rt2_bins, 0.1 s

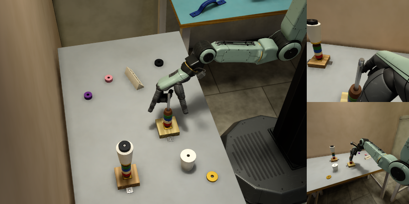R 630 56 924, 16 42 -89, 93 -36 0, 80, tips 20 -11 148, 20 124 149, 8 53 89, -14 49 80. Camera 1012 1035 2228, -20 -61 -77, -95 30 1

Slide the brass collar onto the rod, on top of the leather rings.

0 127 126 130 128 128 128 77 128 130 129 128 126 128 128 128 128 128 128 128
